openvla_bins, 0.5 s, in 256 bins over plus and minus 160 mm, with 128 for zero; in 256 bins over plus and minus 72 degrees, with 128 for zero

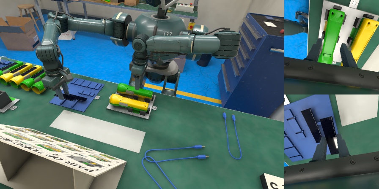R -360 1 712, -6 74 67, -32 63 -71, 25. L -16 -51 757, -6 74 67, -27 63 -73, 45. Base. Camera 571, 6 -74 -67

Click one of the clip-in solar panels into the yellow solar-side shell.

217 112 108 128 126 127 47 203 140 85 129 128 128 104 128 128 128
